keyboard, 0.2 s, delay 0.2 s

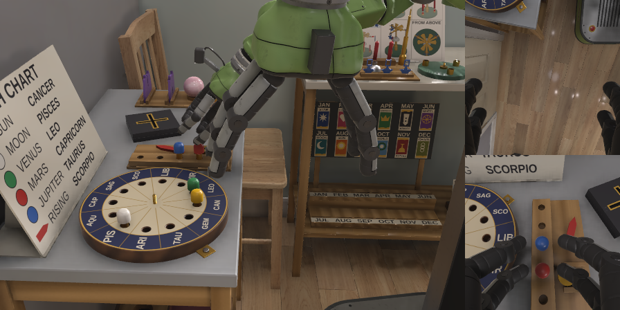R -77 389 833, -63 77 3, 5 0 100, 34, tips 18 -25 146, 18 25 147, -18 24 147, -18 -24 147. L 57 220 408, -6 100 5, 99 6 12, 126, tips 18 74 147, 18 -74 147, -18 -74 147, -18 74 147. Camera 474, 0 47 88, 100 0 0

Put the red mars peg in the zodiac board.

R> f10 x1
